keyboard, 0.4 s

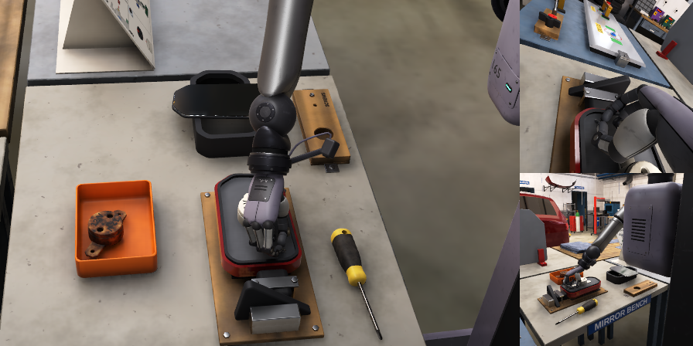R 81 915 853, 29 94 -19, -43 -4 -90, 0, tips 15 32 90, 16 47 91, 5 37 62, -8 34 55. Base. Camera 969, 4 67 74, 100 -6 0

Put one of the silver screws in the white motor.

> a5 w4 e6
